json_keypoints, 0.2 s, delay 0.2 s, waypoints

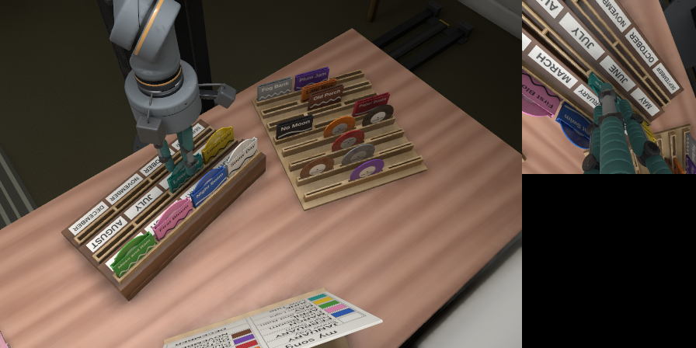R 484 -249 109, 0 1 -100, -98 -18 0, 26. Base. Camera 922 -416 764, -43 33 -84, 61 79 0
{"arm": {"points": [484.4, -250.2, 228.5, 507.0, -245.2, 108.5, 461.4, -253.7, 108.5]}, "base": [0.0, 0.0, 0.000]}

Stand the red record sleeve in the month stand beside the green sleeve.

{"arm": {"points": [488.4, -230.2, 271.0, 511.0, -225.9, 151.0, 465.5, -233.8, 151.0]}, "base": [0.0, -0.5, 0.000]}
